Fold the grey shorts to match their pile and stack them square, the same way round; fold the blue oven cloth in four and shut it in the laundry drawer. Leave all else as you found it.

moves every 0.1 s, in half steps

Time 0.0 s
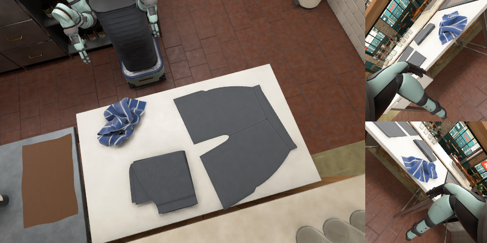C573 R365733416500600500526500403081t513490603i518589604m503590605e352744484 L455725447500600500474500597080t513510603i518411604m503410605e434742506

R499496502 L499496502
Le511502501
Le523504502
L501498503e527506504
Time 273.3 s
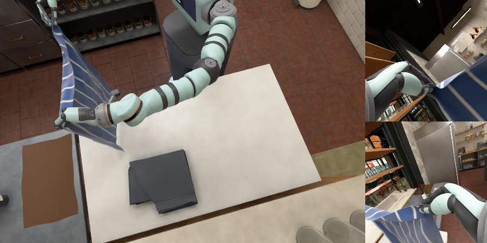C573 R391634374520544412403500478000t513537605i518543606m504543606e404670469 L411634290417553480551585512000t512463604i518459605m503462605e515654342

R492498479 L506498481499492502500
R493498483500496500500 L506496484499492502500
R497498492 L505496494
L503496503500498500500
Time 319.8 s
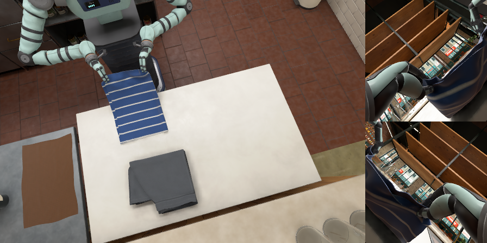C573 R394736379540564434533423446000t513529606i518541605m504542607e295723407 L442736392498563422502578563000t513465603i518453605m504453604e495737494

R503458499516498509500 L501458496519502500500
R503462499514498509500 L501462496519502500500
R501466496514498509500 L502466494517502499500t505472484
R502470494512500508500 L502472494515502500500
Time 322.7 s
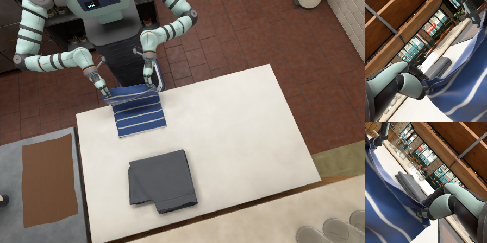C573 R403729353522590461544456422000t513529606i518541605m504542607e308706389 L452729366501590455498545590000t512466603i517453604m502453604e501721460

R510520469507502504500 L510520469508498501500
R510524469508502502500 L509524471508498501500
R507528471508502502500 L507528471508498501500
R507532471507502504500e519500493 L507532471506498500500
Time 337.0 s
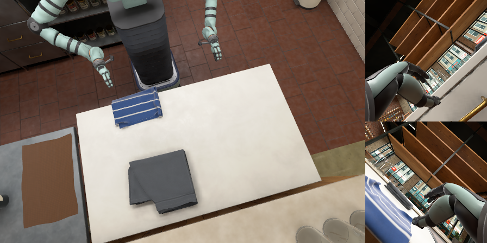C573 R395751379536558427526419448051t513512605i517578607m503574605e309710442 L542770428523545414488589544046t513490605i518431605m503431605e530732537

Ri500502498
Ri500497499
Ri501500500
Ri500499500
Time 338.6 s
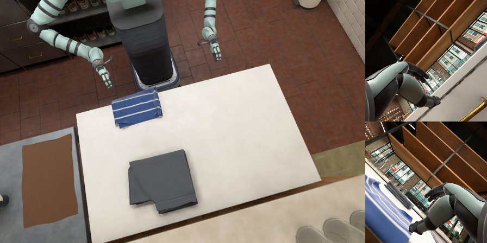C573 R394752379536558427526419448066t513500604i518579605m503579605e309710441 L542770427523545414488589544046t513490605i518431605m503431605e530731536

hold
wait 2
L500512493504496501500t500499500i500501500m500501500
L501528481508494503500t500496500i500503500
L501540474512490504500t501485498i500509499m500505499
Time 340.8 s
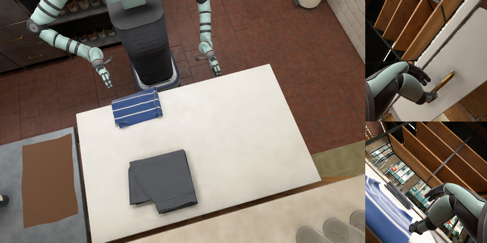C573 R394751379536558427526419448066t513500604i518579605m503579605e309710441 L544792413531562428475578557025t513479604i518442605m503441605e521742518

L502502494t500501500i500500501
L505504493500498500500t499500500i500499500
L505504493t500501500i501500500m500501500
L502504494i500501500
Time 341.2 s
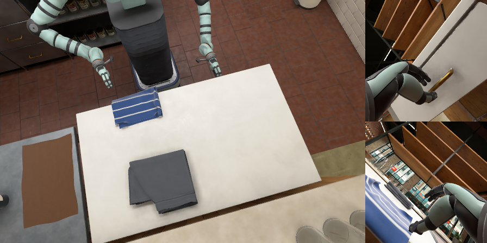C573 R394751379536558427526419448066t513500604i518579605m503579605e309710441 L545794411532562428475578557024t513479604i518442605m503441605e520742515

L502504494
L505504493
L505504493m500501500
L503504492
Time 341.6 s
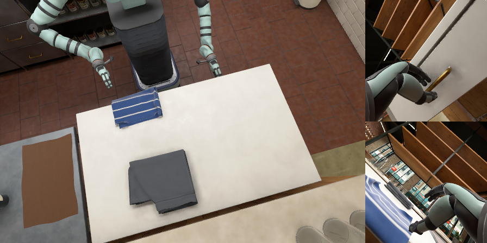C573 R394751379536558427526419448066t513500604i518579605m503579605e309710441 L545795409532562428475578557024t513479604i518443606m504442605e520742512

L502504494
L502500497
hold
hold
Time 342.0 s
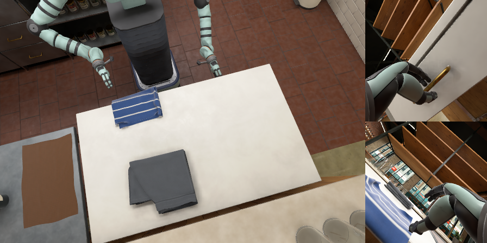C573 R394751379536558427526419448066t513500604i518579605m503579605e309710441 L546796408532562428475578557023t513479604i518443606m504443605e520742510

L500498500i500502500
L500500500t500496500i500506500m500504500
hold
L500498500t500496500i500506499m500504500
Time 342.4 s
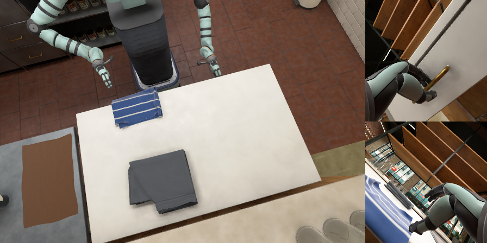C573 R394752379536558427526419448066t513500604i518579605m503579605e309710441 L546796408532562428475578557016t513476604i518448606m504446605e519742509

Lt500496500i500506499m500504500
Lt500496500i500505500m500504500
Lt500496500i500504500m500504500
Lt500496500i500504500m500504500
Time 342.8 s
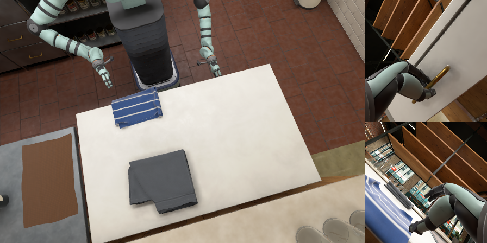C573 R394751379536558427526419448066t513500604i518579605m503579605e309710441 L546796408532562428475578557007t513471604i518453605m504450605e519742509

Lt499496500i500502500m500505500
Lt499496500i500500499m500499500
Lt500495498i500505498m500502499
Lt502483493i499513495m500506497
Lt504474486i498520490m500511494
Lt504471484i498521489m501512494
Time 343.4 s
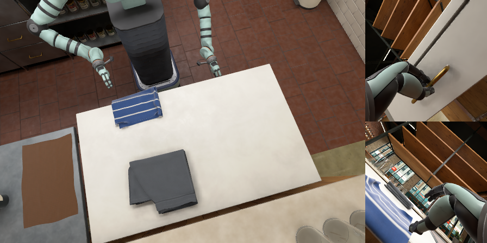C573 R394752379536558427526419448066t513500604i518579605m503579605e309710441 L546797408532562428475578557000t513467603i518456605m503453605e519742509

hold
hold
Lm500505498
Li499516492
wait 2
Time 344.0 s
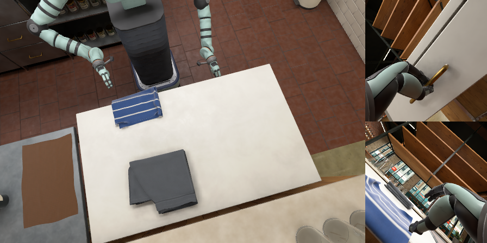C573 R394752379536558427526419448066t513500604i518579605m503579605e309710441 L546797408532562428475578557000t512465603i517459604m505457603e519742509

hold
L498490506
L496490509
L496490512
L497490515
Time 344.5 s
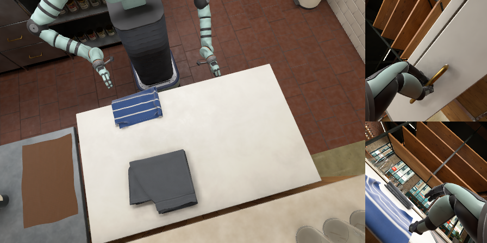C573 R394752378536558427526419448066t513500604i518579605m503579605e309710441 L546797409531562428475578557000t512465603i517459604m505457603e519742510

L496490517
L496490517
L496490517
L496490517
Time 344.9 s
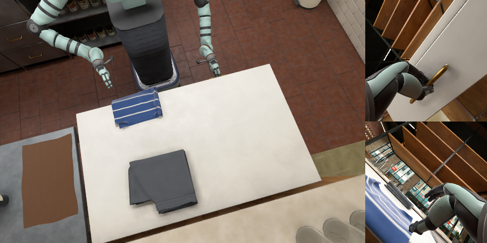C573 R394752378536558427526419448066t513500604i518579605m503579605e309710441 L545797411531562428475578557000t512465603i517459604m505457603e519742513

L495490514t506473485i499517490
hold
hold
hold
L496490509t504473485m500505496
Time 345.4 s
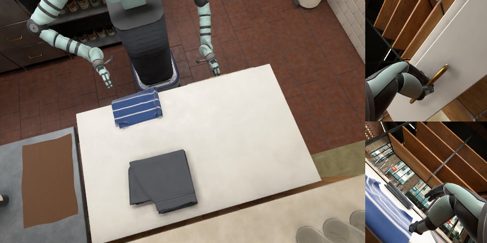C573 R394752379536558427526419448066t513500604i518579605m503579605e309710441 L545797412532562428475578557000t513466603i517459604m504457603e520742514

L495490518
L492490529
L490490532
L489490536
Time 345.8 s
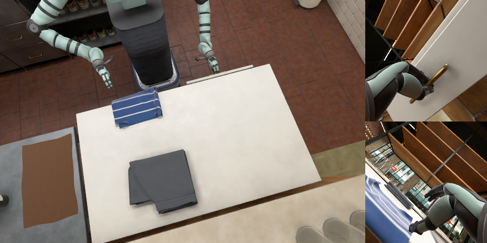C573 R394752378536558427526419448066t513500604i518579605m503579605e309710441 L544797416532562428475578557000t513465603i517459604m505457603e520742518

L488490538
L489490541
L488490543
L486490544
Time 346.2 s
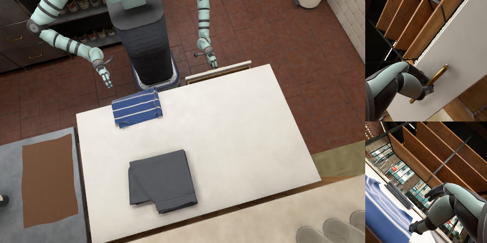C573 R394752378536558427526419448066t513500604i518579605m503579605e309710441 L542797424532562428475578557000t513465603i517459604m505457603e520742526

L487490547
L486490549
L485490550
L486490551
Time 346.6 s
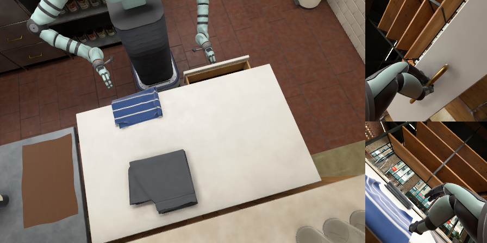C573 R394752379536558427526419448066t513500604i518579605m503579605e309710441 L539797434532562428475578557000t513466603i517459604m505457603e519741534

L485492550498498499500
L486492549
L486492549
L486492549
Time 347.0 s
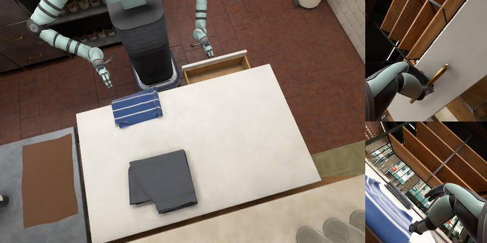C573 R394752379536558427526419448066t513500604i518579605m503579605e309710441 L536797445532562428474579556000t512465603i517459604m505457603e518739542

L487492547
L486492544
L488492543
L487492540498498499500
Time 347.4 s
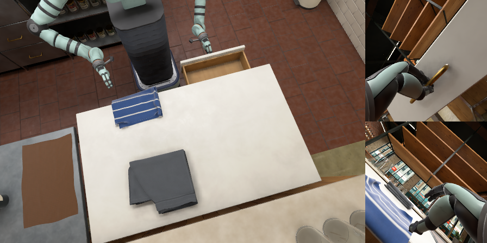C573 R394752379536558427526419448066t513500604i518579605m503579605e309710441 L534797452532562428474579556000t512465603i517459604m505457603e517737549

L489492536498496499500
L489492534
L490492529
L492492522
